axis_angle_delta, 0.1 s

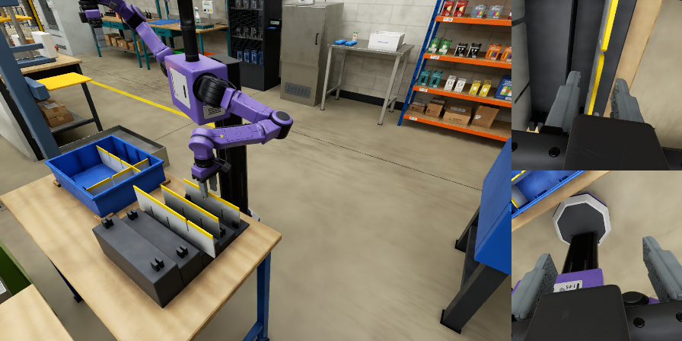R 378 -193 545, 0 0 -100, 0 -100 0, 94. L 249 486 119, 0 0 -100, -95 -32 0, 36. Base. Camera 547 1238 763, -46 -68 -57, -83 56 -1

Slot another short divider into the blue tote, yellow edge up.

right position: 0.0 0.0 0.0
left position: -0.1 0.0 -1.7; rotation: 0.85 0.03 -0.52 0.1
base: 0.0 0.0 0.0
